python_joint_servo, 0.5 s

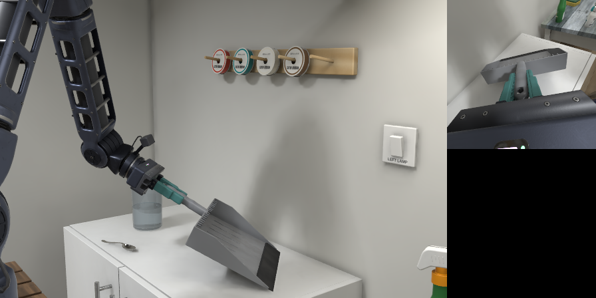R joints -36 24 5 132 -81 61 152, 658 115 172, 60 -60 -53, -71 -71 0, 22. Camera 22 -975 501, 57 81 -17, 82 -58 -1
arm.servo_j([-0.636, 0.419, 0.082, 2.302, -1.407, 1.070, 2.655])
arm.gripper.move(0.022)

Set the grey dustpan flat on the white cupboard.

arm.servo_j([-0.646, 0.582, 0.141, 2.307, -1.405, 0.945, 2.823])
arm.gripper.move(0.016)
